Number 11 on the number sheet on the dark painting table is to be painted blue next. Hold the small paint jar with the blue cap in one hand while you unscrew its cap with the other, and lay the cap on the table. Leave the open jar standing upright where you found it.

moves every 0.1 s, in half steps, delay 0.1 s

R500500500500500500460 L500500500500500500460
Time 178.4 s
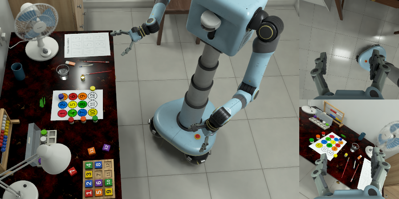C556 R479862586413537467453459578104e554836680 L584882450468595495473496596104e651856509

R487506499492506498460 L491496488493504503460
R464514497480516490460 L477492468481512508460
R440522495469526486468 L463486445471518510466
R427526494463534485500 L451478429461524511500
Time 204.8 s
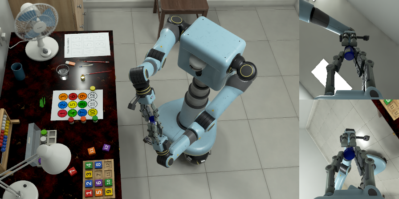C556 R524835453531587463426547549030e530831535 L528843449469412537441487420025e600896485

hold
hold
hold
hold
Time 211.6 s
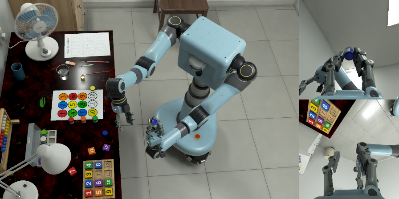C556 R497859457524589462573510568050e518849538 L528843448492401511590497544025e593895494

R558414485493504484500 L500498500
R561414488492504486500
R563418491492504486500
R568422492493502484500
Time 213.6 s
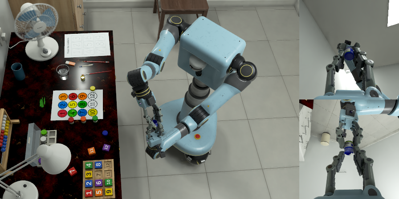C556 R527836448540579453576500564025e529838534 L528843448492401511590497544025e593895493

R500502500500500500500
hold
hold
L501496503499500502527
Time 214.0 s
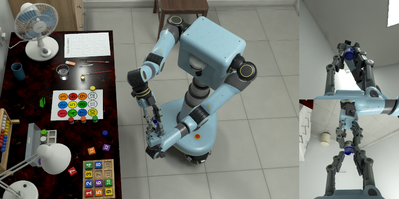C556 R527836448540579453577500564025e529838534 L528843448492401511590497544025e593895493

hold
hold
hold
hold
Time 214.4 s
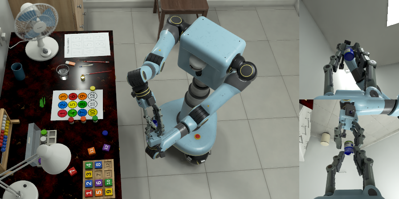C556 R527836448540579453577500564025e529838534 L528843448493401511590498544052e593895493

hold
hold
hold
hold
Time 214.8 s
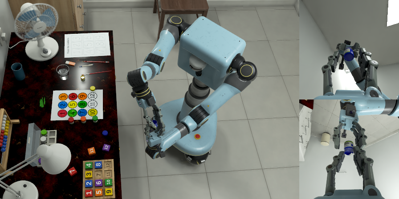C556 R527836448540579453577500564025e529838534 L528843448492401511590498544052e593895493

R490490508 L503516499
R475486515500502500500 L505532496
R449502528500508500500 L503538495
R426524535501512498500 L502534497
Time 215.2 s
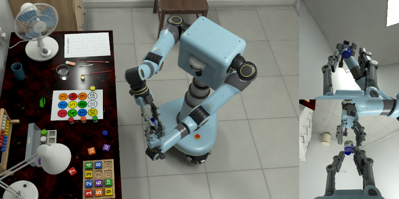C556 R522835451538579452578500562025e526839535 L529849448492401511590498544052e593894492

R412538534504520498500 L501522498
R407540531505526499500
R405540530505530499500
R404542529505534499500
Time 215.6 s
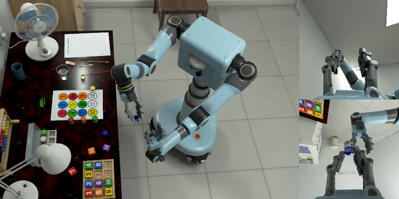C556 R501844458530580448588497547025e516849539 L529852447492401511590498544052e593892491

R405542530505534499500
R406542532504534500500
R408542536504534500500
R409542539504534500500
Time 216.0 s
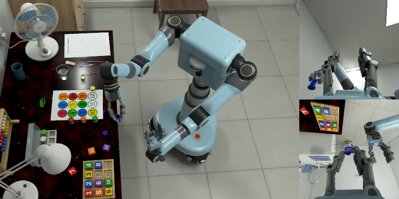C556 R480853465517582445597495523025e509857545 L529852447492401511590498544052e593892491

R412542543504534500500
R412542545503532499500
R415542549503532499500
R417542553504534500500
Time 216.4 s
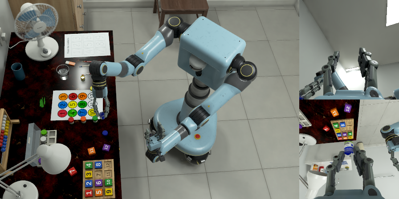C556 R461863474504583444600494498025e502864552 L529852447492401511590498544052e593892491

R420542557504534500500
R422544561504532500500
R423544563504532500500
R426542565503532499500
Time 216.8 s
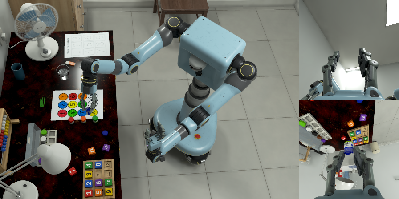C556 R443873487490585448596494473025e496871560 L529852447492401511590498544052e593892491

R429542567503532499500
R432542571503532502500
R434544575504532500500
R436544576504534500500
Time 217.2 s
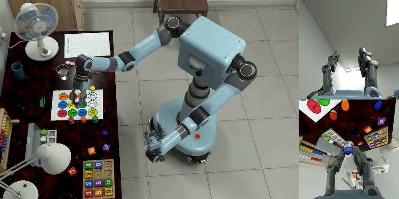C556 R427882502478586453587495450025e492878570 L529852447492401511590498544052e593892491

R439544578503534502500
R442546577502532501500
R444548578502532501500
R445552577503532502500
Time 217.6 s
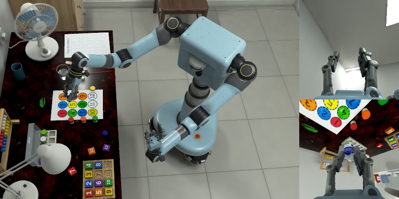C556 R414893519467586462571497430025e488884581 L529852447492401511590498544052e593892491

R450556575503532502500
R453560575503534499500
R457568572502532501500
R462574564502528501500
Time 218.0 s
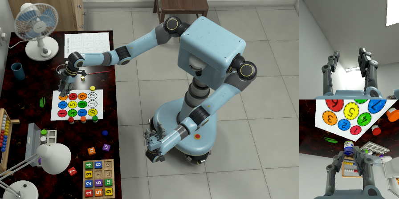C556 R403906535458587473552499415025e488889591 L529852447492401511590498544052e593892491

R473582549502522501500
R481582535502516501500
R491570518
R499552506
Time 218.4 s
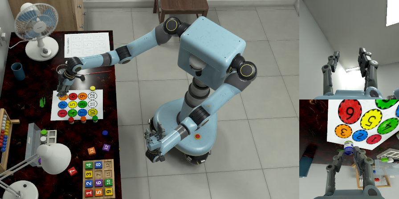C556 R398923544455587479541500409025e489895596 L528852447492401511590498544052e593892491

R503536499
R503522499
R503510499
R502502501500502500500
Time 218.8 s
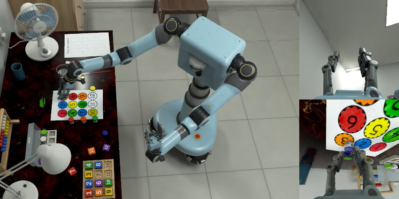C556 R398929544455587479542500409025e490896597 L529852447492401511590498544052e593892491

R500502500
hold
hold
R502502501500500500521
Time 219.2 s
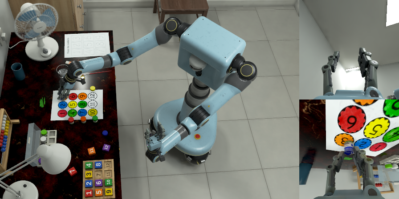C556 R398929544454587479541500409025e490896596 L529852447492401511590498544052e593892491

hold
hold
hold
hold
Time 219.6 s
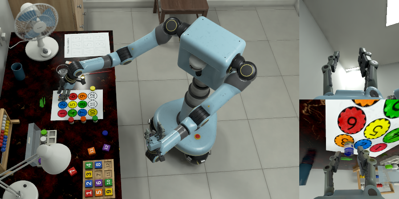C556 R398929544455587479541500409046e491897596 L529852447492401511590498544052e593892491

R500498500
R503490502
R515472506
R524450510
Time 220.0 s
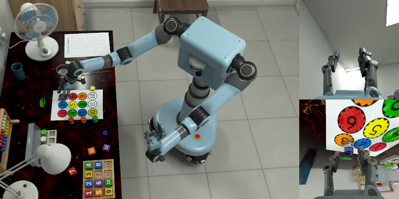C556 R400927544454587480541500409046e491897598 L529852447492401511590498544052e593892491

R528428512500498500500
R530416513500498500516
R530412513
R526420511
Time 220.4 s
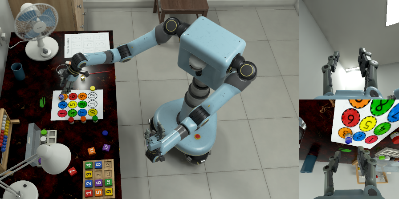C556 R406910547454586479541500409053e489896602 L529852447492401511590498544052e593892491

R518434509
R513454505
R505478503
R502494501
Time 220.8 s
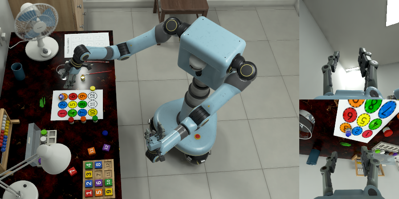C556 R409900548454586479541500409062e487893602 L529852447492401511590498544052e593892491

hold
hold
hold
hold
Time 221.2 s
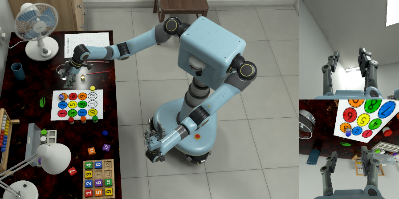C556 R409900548454586479541500409062e487893602 L529852447492401511590498544052e593892491

hold
hold
hold
hold
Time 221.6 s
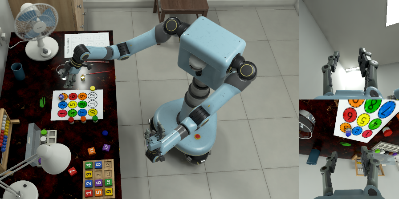C556 R409900548454586479541500409062e487893602 L529852447492401511590498544052e593892491

hold
hold
hold
hold
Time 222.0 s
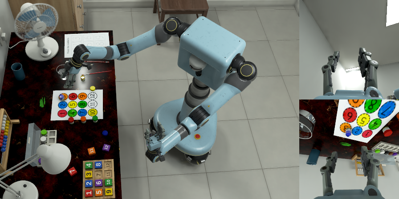C556 R409900548454586479541500409062e487893602 L529852447492401511590498544052e593892491

hold
hold
hold
hold
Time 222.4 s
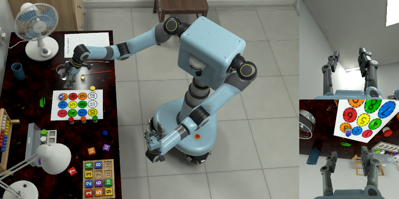C556 R409900548454586479541500409062e487893602 L529852447492401511590498544052e593892491

hold
hold
hold
hold
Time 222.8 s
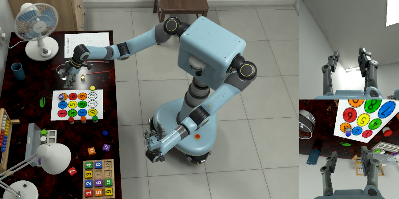C556 R409900548454586479541500409062e487893602 L529852447492401511590498544052e593892491

hold
hold
hold
hold
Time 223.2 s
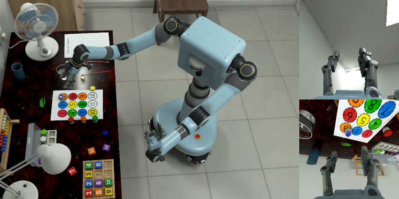C556 R409900548454586479541500409062e487893602 L529852447492401511590498544052e593892491

hold
hold
hold
hold
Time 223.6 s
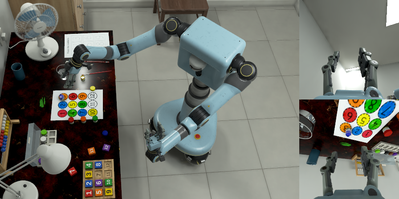C556 R409900548454586479541500409062e487893602 L529852447492401511590498544052e593892491

hold
hold
hold
hold
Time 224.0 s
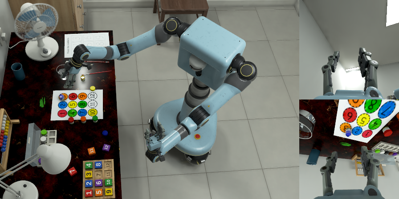C556 R409900548454586479541500409062e487893602 L529852447492401511590498544052e593892491

hold
hold
hold
hold
